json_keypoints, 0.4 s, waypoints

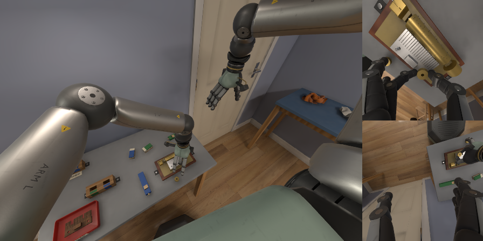R 502 -380 350, 0 0 -100, 0 100 0, 126, tips 0 -75 145, 23 74 147, 0 74 147, -23 74 147. L 432 -147 59, 0 0 -100, 80 -61 0, 20, tips 0 19 145, 23 -78 145, 0 -18 146, -23 -79 145. Base. Camera 131 -31 694, 66 -23 -71, -34 -94 0
{"right": {"points": [501.7, -379.8, 470.3, 501.5, -452.6, 350.2, 501.6, -306.5, 350.4], "thumb": [0.0, -75.3, 145.1], "index": [23.0, 73.6, 146.7], "middle": [0.0, 73.6, 146.7], "ring": [-23.0, 73.6, 146.7]}, "left": {"points": [432.3, -147.2, 179.4, 447.7, -159.0, 59.3, 416.1, -135.0, 59.5], "thumb": [0.0, 19.3, 145.1], "index": [23.0, -77.5, 144.7], "middle": [0.0, -18.0, 146.1], "ring": [-23.0, -78.5, 144.8]}, "base": [0.0, 0.0, 0.000]}

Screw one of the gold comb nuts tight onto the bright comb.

{"right": {"points": [502.3, -378.9, 470.5, 502.1, -452.0, 350.6, 502.2, -305.9, 350.5]}, "left": {"points": [431.2, -147.0, 181.1, 452.5, -145.6, 61.0, 408.6, -148.9, 61.2], "thumb": [0.0, 21.9, 144.2], "index": [23.0, -79.5, 143.7], "middle": [0.0, -21.1, 146.3], "ring": [-23.0, -80.5, 143.8]}, "base": [0.1, 0.0, 0.000]}
